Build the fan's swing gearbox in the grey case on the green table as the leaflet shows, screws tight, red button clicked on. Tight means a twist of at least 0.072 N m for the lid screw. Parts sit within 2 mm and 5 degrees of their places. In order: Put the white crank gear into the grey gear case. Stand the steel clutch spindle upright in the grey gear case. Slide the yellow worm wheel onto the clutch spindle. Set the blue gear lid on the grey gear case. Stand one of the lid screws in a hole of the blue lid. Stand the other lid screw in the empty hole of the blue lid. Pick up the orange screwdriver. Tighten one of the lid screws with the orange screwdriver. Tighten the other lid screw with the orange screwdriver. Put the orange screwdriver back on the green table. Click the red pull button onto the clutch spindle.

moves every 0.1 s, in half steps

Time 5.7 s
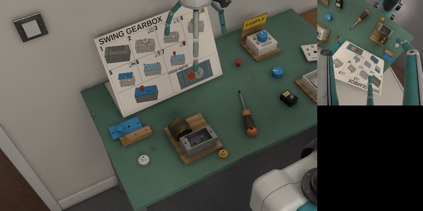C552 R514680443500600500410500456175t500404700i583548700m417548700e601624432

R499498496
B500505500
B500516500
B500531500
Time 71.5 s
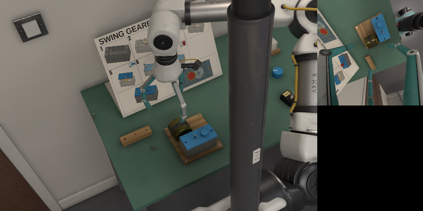C552 R490721421501600500451501413113t500438700i554532700m444532700e581646422

R347498558504470500500t500511500i490494500m510495500
R347498558504470500500t500511500i490494500m510494500
R347498558506470500500t500511500i490494500m510494500
R347498558506470500500t500512497i490494498m510494499
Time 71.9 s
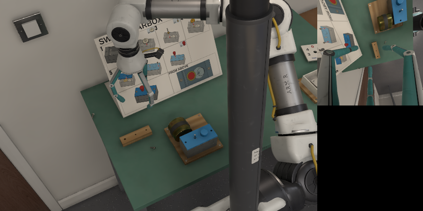C552 R466721431502600502466503406084t500452700i542524700m457525700e557648424

R345500559507470502500t500512487i490494488m510494493
R347500558507470502500t500512477i490494478m510494483
R350508556507470502500t500512472i490494471m510494473
R360518553507470502500t500511481i491495480m510494476
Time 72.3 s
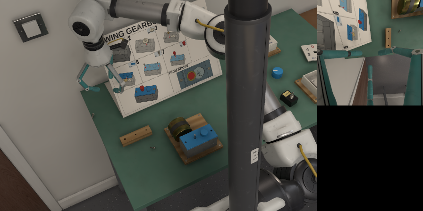C552 R441721441502600504482505402049t500470672i526515672m472516677e531656420

R382532544507472502500t500511491i491495490m509495485
R408544534505478502500t500509499i492495498m509495495
R435552525504486500500t500510500i490494500m508495499
R455556517t500505500i496497500m505497500
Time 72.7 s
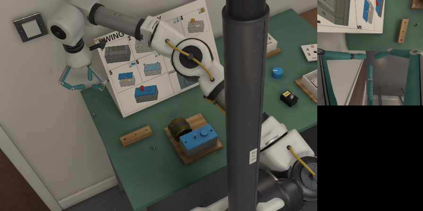C552 R426729447501600506494506400023t500483668i515509668m483510668e511667412

R468560512t500504500i496498500m504497500
R479564506t500502499i498499499m502499499
R486566503t500506497i493496497m506497497
R492568501t500501499i499499499m502499499
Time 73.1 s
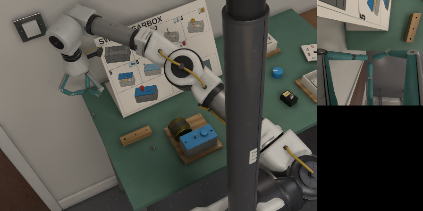C552 R423739449501600507494507400013t500488666i510506666m488507666e506674411

R496570500t500499501i501501501m501500501
R499568498i503502502
R501568497
R501568497
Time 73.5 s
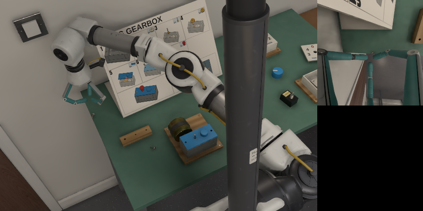C552 R422750449501600507494507400017t500485667i513507667m487508667e506679413

R501568497
R501570497
R499562498
R500556496
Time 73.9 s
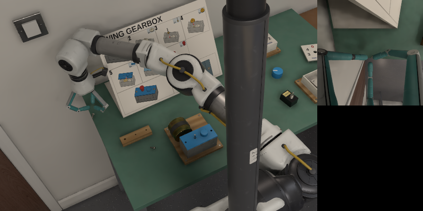C552 R422761449501600507494507400017t500485667i513507668m487508667e507684415

R500538496
R500524496
hold
hold
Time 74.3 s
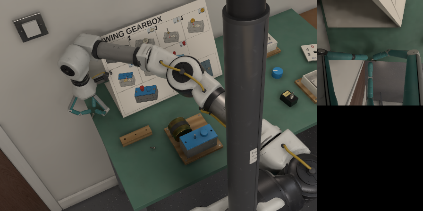C552 R422766449501600507494507400017t500485667i513507668m487508667e507686416

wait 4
R501498497
hold
hold
hold
R498506494501500502500
R495512493
R493518494
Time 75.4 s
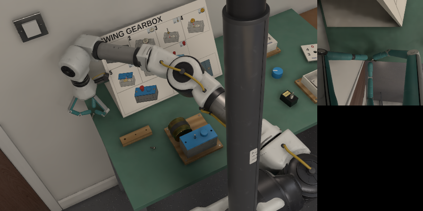C552 R422767449500600507494507400017t500485667i513508668m487508667e507687416

R495518493
hold
hold
hold
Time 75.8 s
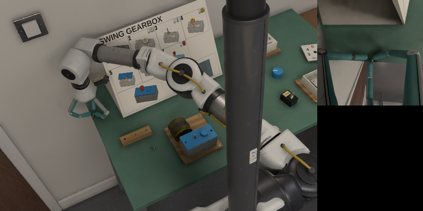C552 R421769448500600507494507400017t500485667i513507668m487508667e507688416

hold
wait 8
R501502497t500505500i496497500m504497500
R501504497
Rt500505500i496497500m504497500
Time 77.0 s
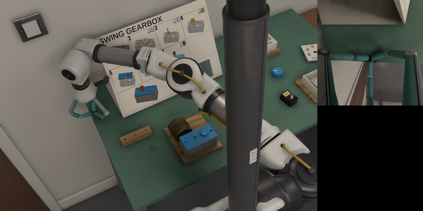C552 R421770448500600507494507400008t500490667i510505668m490505667e507688416

Rt500505500i495498500m504498500
Rt500505500i500501500m500501500
Rt500505501
R499500496t500500499i498500499m502500499
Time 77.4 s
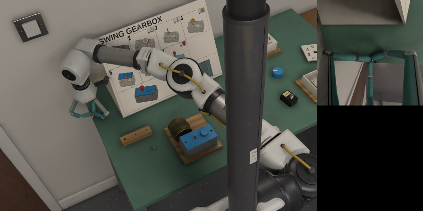C552 R421770449500600507494507400004t500496668i510505668m490505668e507688416

Rt500499499i497499499m503499499
hold
Ri497499499
hold
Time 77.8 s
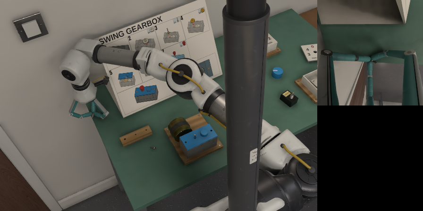C552 R421770448500600507494507400004t500494666i509504667m491504667e507689416

hold
hold
R501498497
R501496497
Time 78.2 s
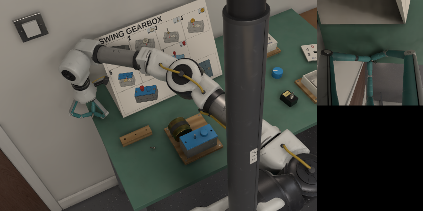C552 R421770448500600507494507400004t500494666i509504667m491504667e507689416

R501492497
R501486497
R501480497
R501478497
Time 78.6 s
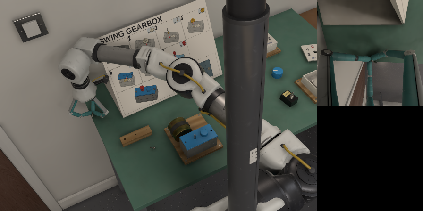C552 R421768448500600507494507400004t500494666i509504667m491504667e507688416

R500480496
R499484496
hold
hold
